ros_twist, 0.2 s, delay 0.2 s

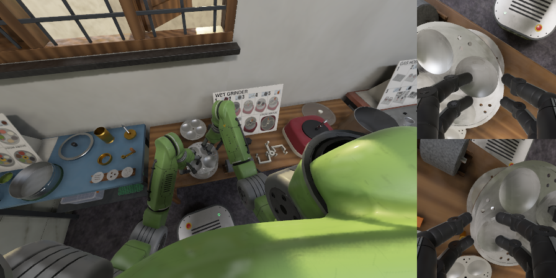R 421 -144 136, -7 21 -98, -37 90 22, 30, tips 19 -26 147, 18 20 145, -18 20 145, -18 -26 147. L 369 -18 134, 8 -20 -98, -37 90 -21, 38, tips 18 27 147, 18 -27 147, -18 -27 147, -18 28 147. Base. Camera 97 -23 783, 50 -16 -85, -31 -95 0

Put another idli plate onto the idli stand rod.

right_twist: {linear: {x: 0.000, y: 0.000, z: 0.000}, angular: {x: 0.00, y: 0.00, z: 0.00}}
right_gripper: {position: 0.030}
right_thumb: {thumb_x: 0.000, thumb_y: 0.000, thumb_z: 0.000}
right_index: {index_x: 0.000, index_y: 0.008, index_z: -0.001}
right_middle: {middle_x: 0.000, middle_y: 0.007, middle_z: -0.001}
right_ring: {ring_x: 0.000, ring_y: -0.005, ring_z: -0.001}
left_twist: {linear: {x: 0.000, y: 0.003, z: -0.002}, angular: {x: 0.00, y: 0.00, z: 0.00}}
left_gripper: {position: 0.022}
left_thumb: {thumb_x: 0.000, thumb_y: 0.000, thumb_z: 0.000}
left_index: {index_x: 0.000, index_y: 0.000, index_z: 0.000}
left_middle: {middle_x: 0.000, middle_y: 0.000, middle_z: 0.000}
left_ring: {ring_x: 0.000, ring_y: 0.000, ring_z: 0.000}
cmd_vel: {linear: {x: 0.000, y: 0.000}, angular: {z: 0.00}}
